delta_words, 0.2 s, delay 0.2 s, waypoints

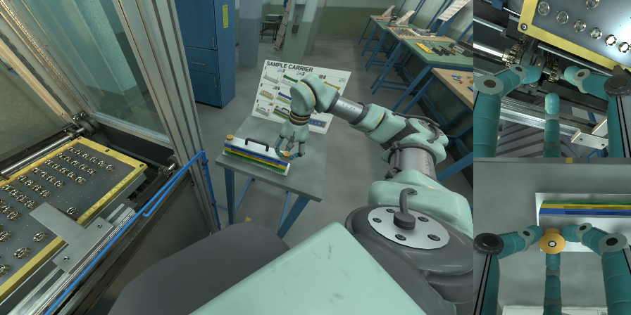R 194 434 423, 0 100 0, -59 0 81, 25, tips 0 -21 146, 18 10 146, -17 11 147. L -566 307 -2, 0 100 0, -47 0 88, 32, tips 0 24 147, 21 -12 147, -20 -12 147. Base. Head -27 47. Camera 532, 0 73 68, 100 0 0

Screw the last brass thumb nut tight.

R near 1 ccw 1 close 14t500501500i499500500m500499500 L right 0 tipaway 0 close 1i500500500m501501499 B500500500
